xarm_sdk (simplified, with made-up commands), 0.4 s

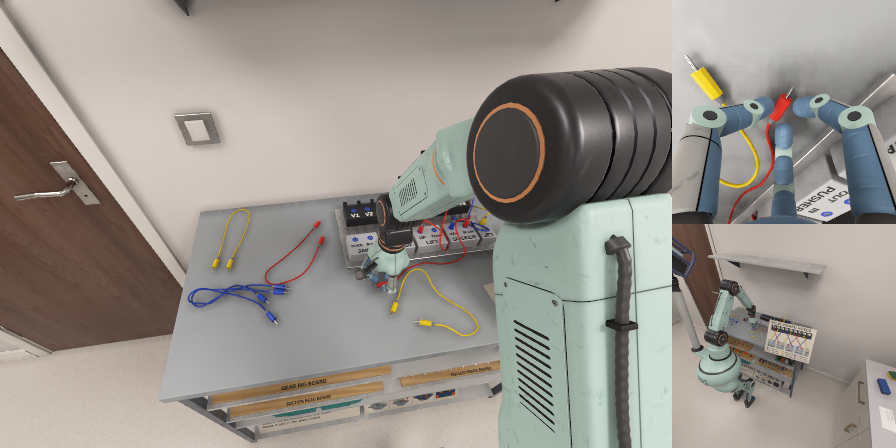R 434 42 881, 1 1 -100, 100 9 1, 21, tips 0 -19 146, 16 9 145, -16 9 145. Base. Camera 52 202 1523, 67 -7 -74, -10 -99 0
arm.set_servo_cartesian([434.2, 42.0, 880.7, 179.6, -0.4, 95.2])
arm.set_gripper_position(125)
arm.move_thumb(0.0, -19.0, 146.0)
arm.move_index(15.8, 9.0, 145.4)
arm.move_middle(-15.8, 9.0, 145.4)
base.move(0.0, 0.0, 0.0)

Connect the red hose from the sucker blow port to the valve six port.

arm.set_servo_cartesian([434.2, 42.5, 871.6, 179.6, -0.3, 95.5])
arm.set_gripper_position(148)
arm.move_thumb(0.0, -20.6, 147.0)
arm.move_index(17.4, 10.4, 146.6)
arm.move_middle(-17.4, 10.4, 146.7)
base.move(0.0, 0.1, 0.0)
